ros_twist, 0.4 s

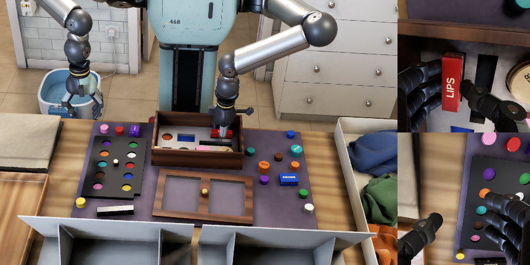R 413 -333 177, 1 1 -100, -17 98 1, 50, tips 0 -35 145, 23 33 146, 0 33 146, -23 33 146. L 350 116 48, -13 0 -99, 99 -3 -13, 17, tips 0 3 142, 23 -31 147, 0 -31 147, -23 -31 147. Base. Camera 1822 -46 1314, -76 4 -65, 1 100 6

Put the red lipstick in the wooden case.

right_twist: {linear: {x: 0.000, y: 0.000, z: 0.000}, angular: {x: 0.00, y: 0.00, z: 0.00}}
right_gripper: {position: 0.050}
right_thumb: {thumb_x: 0.000, thumb_y: 0.000, thumb_z: 0.000}
right_index: {index_x: 0.000, index_y: 0.000, index_z: 0.000}
right_middle: {middle_x: 0.000, middle_y: 0.000, middle_z: 0.000}
right_ring: {ring_x: 0.000, ring_y: 0.000, ring_z: 0.000}
left_twist: {linear: {x: 0.001, y: 0.000, z: -0.016}, angular: {x: 0.00, y: 0.00, z: 0.00}}
left_gripper: {position: 0.001}
left_thumb: {thumb_x: 0.000, thumb_y: 0.000, thumb_z: 0.000}
left_index: {index_x: 0.000, index_y: 0.000, index_z: 0.000}
left_middle: {middle_x: 0.000, middle_y: 0.000, middle_z: 0.000}
left_ring: {ring_x: 0.000, ring_y: 0.000, ring_z: 0.000}
cmd_vel: {linear: {x: 0.000, y: 0.000}, angular: {z: 0.000}}
